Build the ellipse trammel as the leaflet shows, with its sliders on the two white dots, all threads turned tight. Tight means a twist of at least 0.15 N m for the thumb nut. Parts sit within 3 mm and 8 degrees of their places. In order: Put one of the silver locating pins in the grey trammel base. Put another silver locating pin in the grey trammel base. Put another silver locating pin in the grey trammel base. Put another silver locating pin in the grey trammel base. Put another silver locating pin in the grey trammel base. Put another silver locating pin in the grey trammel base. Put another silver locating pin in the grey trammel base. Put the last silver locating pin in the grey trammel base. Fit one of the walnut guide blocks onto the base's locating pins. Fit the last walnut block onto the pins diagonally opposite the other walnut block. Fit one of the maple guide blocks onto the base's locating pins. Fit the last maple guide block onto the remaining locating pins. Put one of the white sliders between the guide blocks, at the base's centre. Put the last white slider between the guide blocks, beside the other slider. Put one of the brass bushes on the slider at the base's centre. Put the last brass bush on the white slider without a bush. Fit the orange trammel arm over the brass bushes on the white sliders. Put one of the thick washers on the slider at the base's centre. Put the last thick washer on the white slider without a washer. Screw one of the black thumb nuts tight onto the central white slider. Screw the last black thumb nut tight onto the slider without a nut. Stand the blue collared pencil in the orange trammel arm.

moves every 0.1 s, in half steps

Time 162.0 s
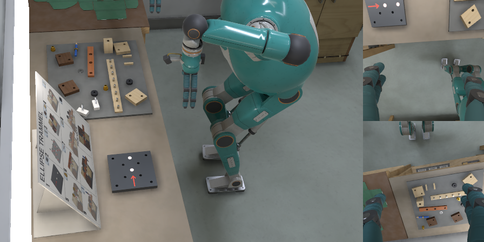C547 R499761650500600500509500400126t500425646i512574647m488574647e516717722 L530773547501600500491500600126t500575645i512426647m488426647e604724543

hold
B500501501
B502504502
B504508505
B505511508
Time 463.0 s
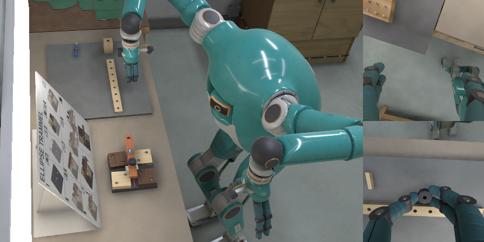C547 R481818605500600500530500405015t500483645i512516646m488516647e495746678 L569773435501600500454500589126t500575645i512426647m488426647e639724460

R504458437500436500500
R504466422501430498500e445482429
R506474416501428498500e446478419
R508478414500426500500
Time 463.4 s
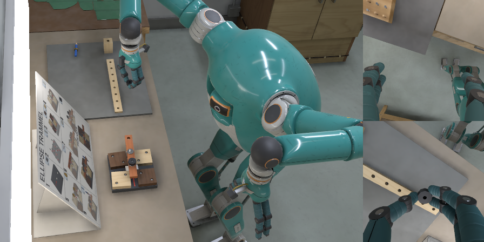C547 R482810587500600501578500438015t500483645i512516646m488516647e484742663 L569773435501600500454500589126t500575645i512426647m488426647e639724460

R506480413500426500500
R506482413500426500500
R506482413500426500500
R506482413498426499500e475494415
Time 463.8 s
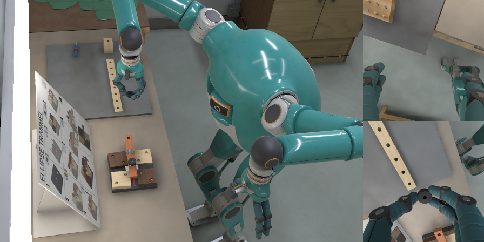C547 R484806568500600501599500490015t500483645i512516646m488516647e475741644 L569773435501600500454500589126t500575645i512426647m488426647e639724460

R506482413498426499500e482492413
R506480413500426500500
R506480413499426502500
R506482413497426500500
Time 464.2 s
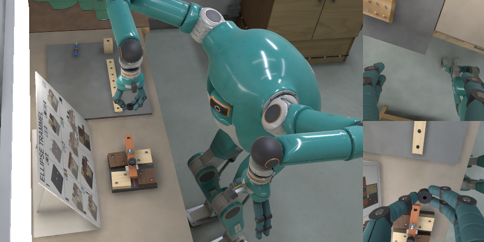C547 R485801548500600501589500545015t500483645i512516646m488516647e471740624 L569773435501600500454500589126t500575645i512426647m488426647e639724460

R506482413498426499500e501504416
R506482413500424500500e508500414
R506482413499426502500e513500414
R508486414500426500500e516506416
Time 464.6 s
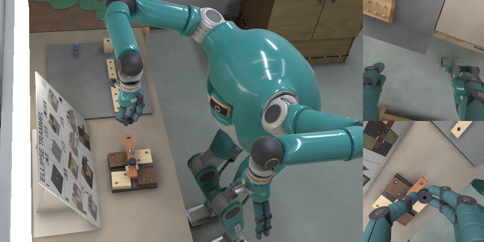C547 R486798529500600501551499586015t500483645i512516646m488516647e472741605 L569773435501600500454500589126t500575645i512426647m488426647e639724460

R506492416498426499500e519510419
R505512430497434500500
R503528447497446500500
R501534472499466502500
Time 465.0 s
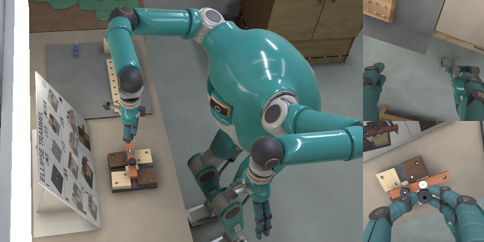C547 R487801515500600501508499600015t500483645i512516646m488516647e476745590 L569773435501600500454500589126t500575645i512426647m488426647e639724460

R501530490499484502500
R500518500i500494498m500492497
hold
hold
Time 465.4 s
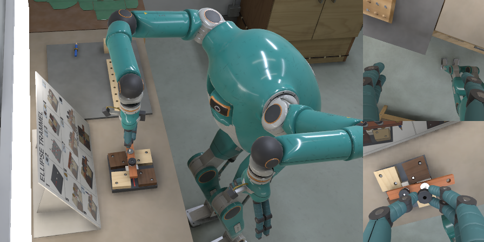C547 R487804515499600500504500600015t500483646i512516646m488516647e476748589 L569773435501600500454500589126t500575645i512426647m488426647e639724460

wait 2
R504506501
R506514502
R504524501
R501526498
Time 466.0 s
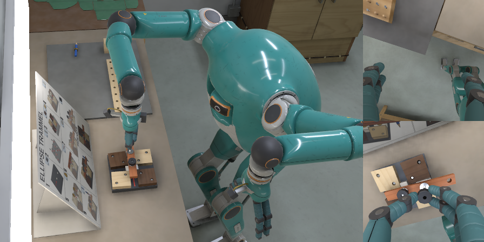C547 R488807515499600500504500600015t500483646i512516646m488516647e475749589 L569773435501600500454500589126t500575645i512426647m488426647e639724460

R500524500
R500518500
R500510500
hold
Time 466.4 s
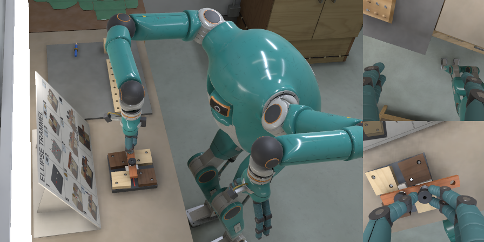C547 R488811515499600500504500600015t500483646i512516646m488516647e475751589 L569773435501600500454500589126t500575645i512426647m488426647e639724460

hold
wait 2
R500502500
R500504500
R500506500
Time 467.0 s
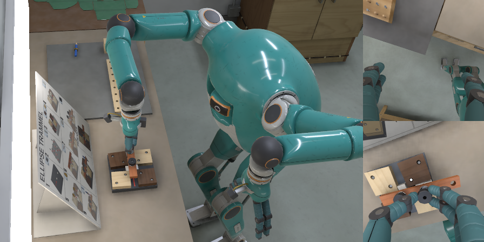C547 R488812515499600500504500600015t500483646i512516646m488516647e475752589 L569773435501600500454500589126t500575645i512426647m488426647e639724460

R500506500
R502506501
R502506501
hold
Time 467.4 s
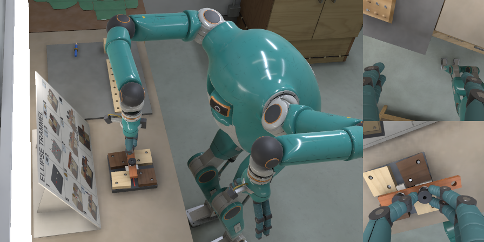C547 R488813515499600500504500600015t500483646i512516646m488516647e474752589 L569773435501600500454500589126t500575645i512426647m488426647e639724460

hold
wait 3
R498504499
R498506499500508500500e501496498
R499506502500548500500e502490501
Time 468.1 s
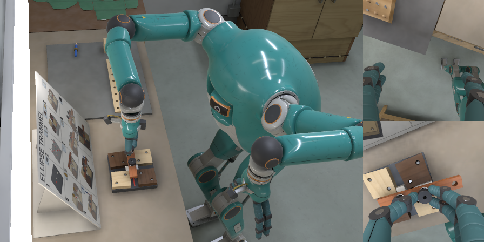C547 R488814515499600500507500600015t500483646i512516646m488516647e475752588 L569773435501600500454500589126t500575645i512426647m488426647e639724460

R499500502500592500500
R499500502500610500500
R499500502500614500500e503486500
R500498503500616500500
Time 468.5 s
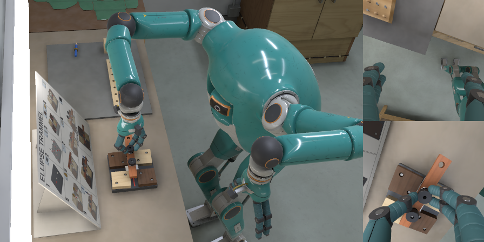C547 R488814515499600500581500559015t500483646i512516646m488516647e475750589 L569773435501600500454500589126t500575645i512426647m488426647e639724460

R500500503500616500500
R500502503500616500500e503484500
R500500503502616501500
R502500501502616501500
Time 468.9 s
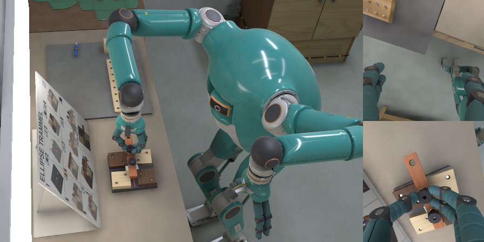C547 R488814516499600501597501475015t500483646i512516646m488516647e476747589 L569773435501600500454500589126t500575645i512426647m488426647e639724460

R502500501500616500500e506484500 Le500502500
R502500501500616500500
R504500501500616500500e507480498
R503500500500616500500
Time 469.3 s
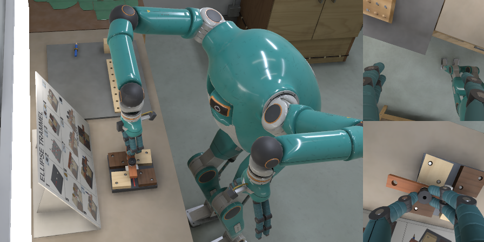C547 R488814516500600501552501414015t500483646i512516646m488516647e477743589 L569773435501600500454500589126t500575645i512426647m488426647e639724460

R503500500500614500500
R503500500500614500500e507482498
R504500498500616500500
R503500497500616500500e511478493
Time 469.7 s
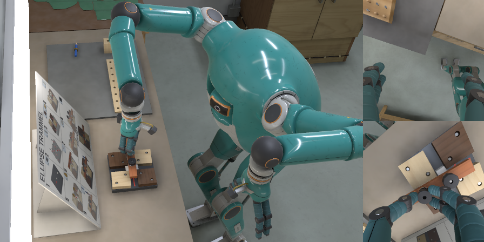C547 R489814516500600500457500409015t500483646i512516646m488516647e478739589 L569773435501600500454500589126t500575645i512426647m488426647e639724460

R501502498500616500500
R501502498500616500500e511478496
R501500498501616498500
R500500497501616498500e514478493
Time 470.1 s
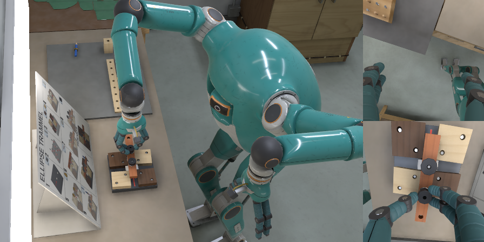C547 R489814516501600500403501475015t500483646i512516646m488516647e481735587 L569773435501600500454500589126t500575645i512426647m488426647e639724460

R500502497502614501500
R500500497502614501500m500491497e518474492
R498500499500616500500
R498502499500616500500
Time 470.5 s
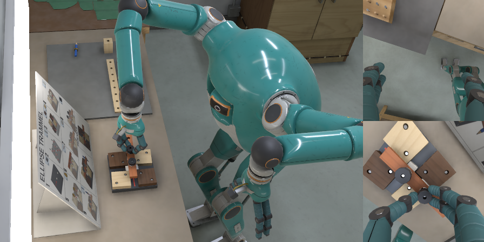C547 R488814515500600500419500558015t500483646i512516646m488516647e484729586 L569773435501600500454500589126t500575645i512426647m488426647e639724460

R498502499502608501500e521476491
R500500500502568501500
R500500500
hold
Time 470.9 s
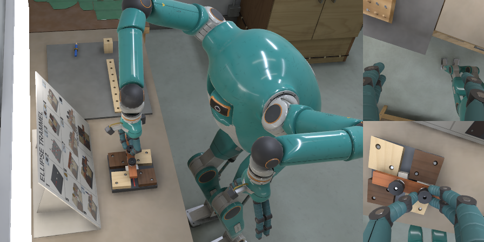C547 R488814515500600500449500586015t500483646i512516646m488516647e487726584 L569773435501600500454500589126t500575645i512426647m488426647e639724460

R500502500500500500500
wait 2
Rt500504498i500497499m500496498
Rt500501500i500499500m500499500
Rt500499500i500502500m500502500
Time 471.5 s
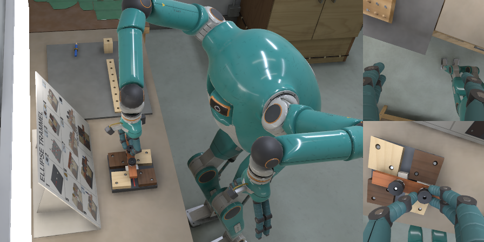C547 R488814515500600500449500586017t500482646i512517647m488517647e487726584 L569773435501600500454500589126t500575645i512426647m488426647e639724460

Rt500497500i500503500m500503500
Rt500496500i500504500m500504500
hold
Ri500503500
Rt500499500i500501500
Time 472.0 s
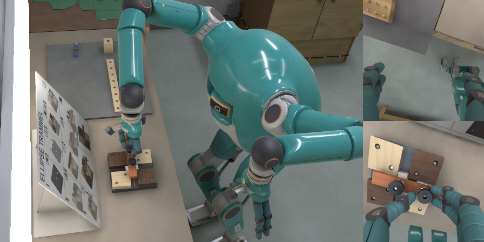C547 R488814515500600500449500586025t500479646i512520647m488521647e487726584 L569773435501600500454500589126t500575645i512426647m488426647e639724460

R500498500500474500500
R499498502498428499500
R499500502498398499500e481520513
R500502503500388500500
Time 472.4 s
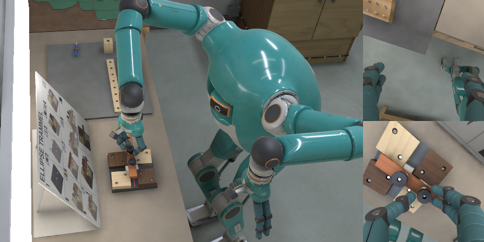C547 R488814515500600500416500554025t500478646i512521647m488521647e484729586 L569773435501600500454500589126t500575645i512426647m488426647e639724460

R502500501500386500500e484522510
R499500502498388499500
R499500502498388499500e485522508
R499500502500386500500
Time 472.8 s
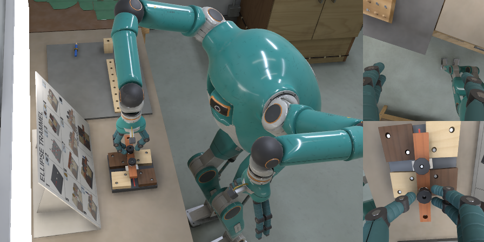C547 R488814516500600500404500472026t500478646i512521647m488521647e481735587 L569773435501600500454500589126t500575645i512426647m488426647e639724460

R499498502500386500500e490520502
R499500502500386500500
R497500500500386500500e490520505
R497500500498388499500
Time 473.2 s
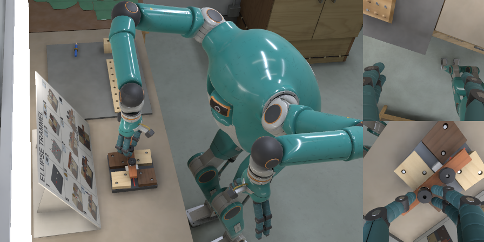C547 R488814516500600500460500408026t500478646i512521647m488521647e478739588 L569773435501600500454500589126t500575645i512426647m488426647e639724460

R500500500498388499500e490520505
R500500500500386500500
R498502499500386500500e496514499
R498502499500386500500
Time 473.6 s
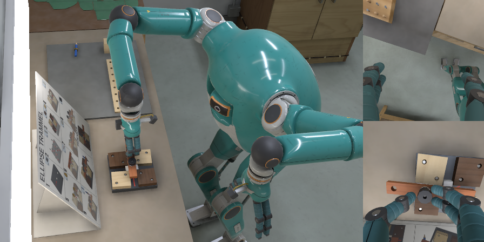C547 R488814516500600500543500410026t500478646i512521647m488521647e477743589 L569773435501600500454500589126t500575645i512426647m488426647e639724460

R498500499500386500500
R498500499500388500500e496516499
R498500499500388500500
R498500499500386500500e497508497
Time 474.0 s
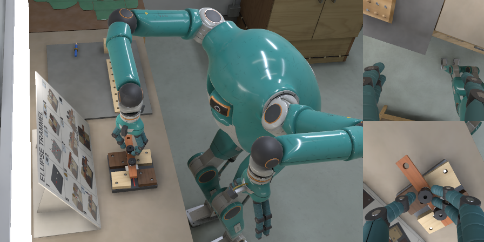C547 R487814516500600500596500474026t500478646i512521647m488521647e475747589 L569773435501600500454500589126t500575645i512426647m488426647e639724460

R500500497500386500500
R501500498500386500500
R501500498500386500500e497512500
R501500498500386500500
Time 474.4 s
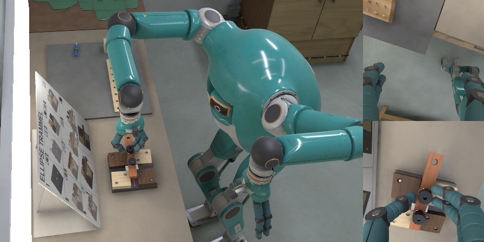C547 R487814515499600501588500547026t500478646i512521647m488521647e475750589 L569773435501600500454500589126t500575645i512426647m488426647e639724460

R501500498500388500500e498510499
R502500501500388500500
R500500500500412500500t500506500i500495500m500494500
R500502500501458498500
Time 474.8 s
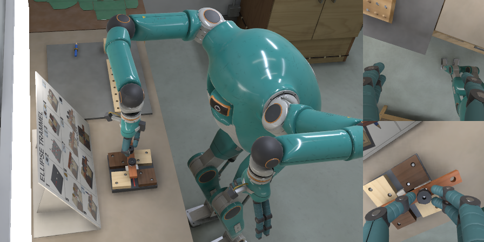C547 R488814515499600500518500598024t500479646i512520647m488520647e474753589 L569773435501600500454500589126t500575645i512426647m488426647e639724460

R500498500500490500500t500506500i500495500m500494500
Rt500501499i500495500m500499499
R500500500i500495500
Ri500495500
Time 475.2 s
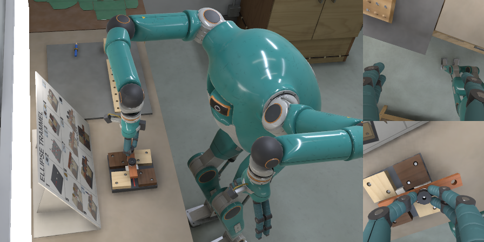C547 R488814515499600500514500599018t500481646i512515647m488519647e474753589 L569773435501600500454500589126t500575645i512426647m488426647e639724460

Rt500505498i500499499m500496499
Rt500509497i500498498m500494498
Rt500508498m500495499
Rt500508498i500496499m500494499
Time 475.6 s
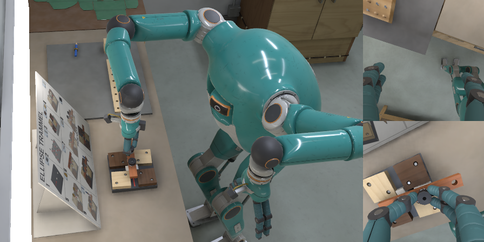C547 R488814515499600500514500599016t500483645i512515646m488518647e474753589 L569773435501600500454500589126t500575645i512426647m488426647e639724460

R500500500500524500500i500495499e502490501
R500500500500568500500m500493498
R499500502500598500500i500495498
R497500500500608500500e503486500
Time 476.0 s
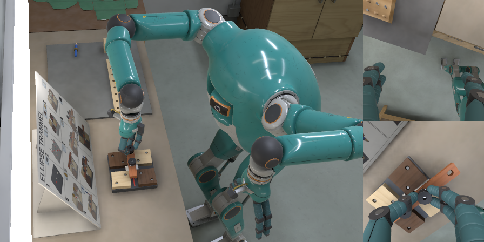C547 R488814515499600501555500584016t500483646i512514647m488518647e475751589 L569773435501600500454500589126t500575645i512426647m488426647e639724460

R499500502500610500500t500508497m500492498
R499500502500610500500t500509497i500494498
R499500502500608500500e502490501
R499500502502608501500m500492497
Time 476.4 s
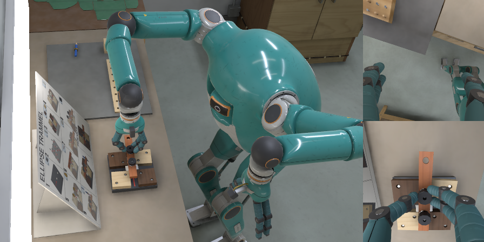C547 R487814515500600500599500516015t500483646i512514646m488518647e475749589 L569773435500600500454500589126t500575645i512426647m488426647e639724460

R499500502502608501500e503484500
R502500501500610500500
R502500501500610500500e504484501
R502502501502608501500
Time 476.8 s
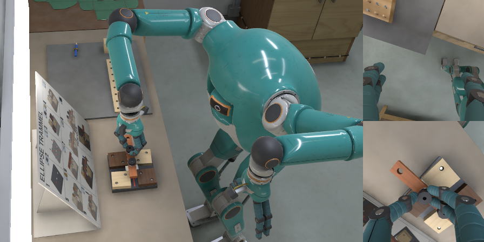C547 R488814516500600501579500438015t500483646i512514646m488517647e476746589 L569773435501600500454500589126t500575645i512426647m488426647e639724460

R500500500502608501500e506484500
R500500500500610500500
R502500501500610500500e506480502
R502500501500608500500
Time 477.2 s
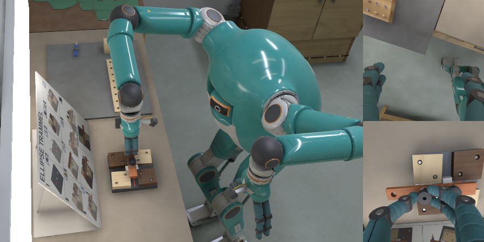C547 R488814516501600500507500400015t500483646i512514646m488517647e477742589 L569773435501600500454500589126t500575645i512426647m488426647e639724460

R500500500502608501500
R501500498502608501500e510480495
R501500498500610500500
R501502498500610500500e511478496
